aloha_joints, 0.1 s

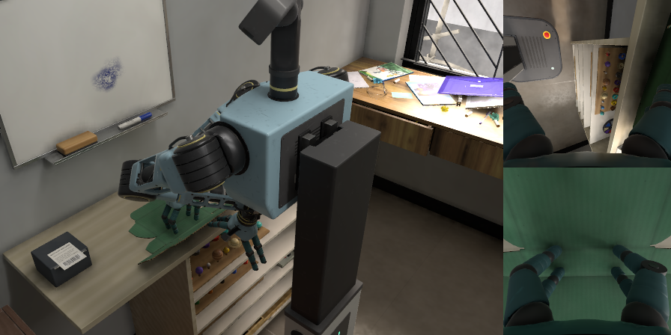R joints 72 1 -120 64 -95 56 -21, 441 5 867, 0 0 -100, -1 -100 0, 70, tips 19 -43 131, 19 44 131, -19 45 131, -19 -43 131. L joints 61 4 -128 118 -151 88 133, 203 3 903, 35 0 -94, 94 0 35, 112, tips 19 94 113, 19 -95 113, -19 -94 113, -19 91 115. Torso joints 872. Base. Camera -519 763 1865, 55 -63 -55, -76 -65 0
[1.063, 0.069, -2.234, 2.060, -2.637, 1.535, 2.324, 1.00, 0.019, 0.094, 0.113, 0.019, -0.095, 0.113, -0.019, -0.094, 0.113, -0.019, 0.091, 0.115, 1.248, 0.023, -2.086, 1.111, -1.660, 0.969, -0.363, 0.63, 0.019, -0.043, 0.131, 0.019, 0.044, 0.131, -0.019, 0.045, 0.131, -0.019, -0.043, 0.131, 0.872, 0.000, 0.000, 0.000]

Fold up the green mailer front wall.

[1.003, 0.036, -2.277, 2.020, -2.682, 1.543, 2.362, 1.00, 0.019, 0.094, 0.112, 0.019, -0.094, 0.112, -0.019, -0.094, 0.113, -0.019, 0.095, 0.113, 1.279, 0.053, -2.093, 1.195, -1.675, 0.972, -0.312, 0.63, 0.019, -0.043, 0.132, 0.019, 0.044, 0.132, -0.019, 0.043, 0.131, -0.019, -0.044, 0.131, 0.871, 0.000, 0.000, 0.000]
